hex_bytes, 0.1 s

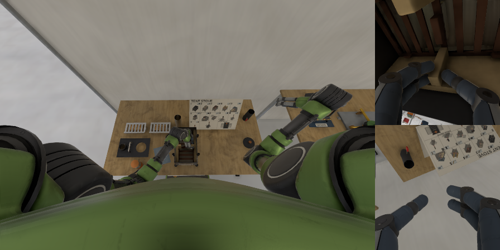R 520 582 387, -30 81 51, -93 -37 5, 27, tips 0 -23 145, 12 22 147, -12 22 146. L 31 912 247, 32 89 -32, 30 23 93, 12, tips 0 14 145, 12 -13 147, -12 -17 148. Base. Head 0 66. Camera 1070, 0 91 41, 100 0 0

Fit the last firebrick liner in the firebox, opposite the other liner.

800800800800800800C8A8008008008008008008008008007E97AA6FA800800800CC380084C8008007B57FF8007C57FF800800800800800
